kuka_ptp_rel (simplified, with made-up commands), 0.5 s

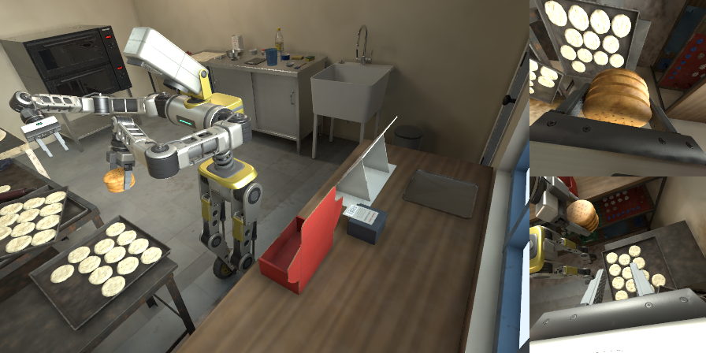R joints 93 56 -68 71 -59 101 -64, 491 -285 395, -1 61 -79, 100 1 0, 43. L joints 94 3 -83 103 -108 100 -82, 398 -66 290, 40 0 -91, 0 100 1, 91. Torso joints 473. Base. Camera 663 926 865, -59 -57 -57, -65 75 -9

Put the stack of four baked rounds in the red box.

R: PTP_REL {A1 -0.01, A2 -0.04, A3 -0.01, A4 -0.09, A5 -0.01, A6 0.02, A7 -0.06}
L: PTP_REL {A1 -0.01, A2 -0.02, A3 -0.01, A4 -0.07, A5 -0.01, A6 -0.02, A7 -0.05}
L: GRIP(79.6)
SET_base({forward 4.4, left 0.1, turn_left 3.57})
